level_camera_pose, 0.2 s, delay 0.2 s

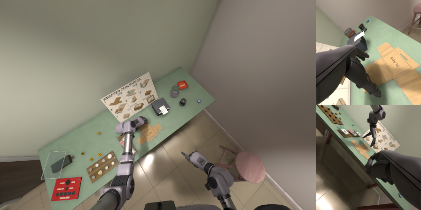R 224 812 -36, -5 99 16, -76 -14 63, 0, tips 33 78 94, 26 110 121, 5 40 64, -11 38 58, -27 36 55. L -140 899 202, 1 100 -1, -76 0 -65, 96, tips 15 12 123, 26 -105 124, 5 -106 125, -16 -106 122, -40 -102 103. Base. Camera 1834, 0 91 41, 100 0 0
R556703241495599516424486563000t500500500i500500500m500500500r500500500l500500500 L465725300501600499424500435096t500500500i500500500m500500500r500500500l500500500 B500500500

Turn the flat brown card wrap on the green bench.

R556703241494599516424486563000t500499500i500499500 L471732300502600501421502439096
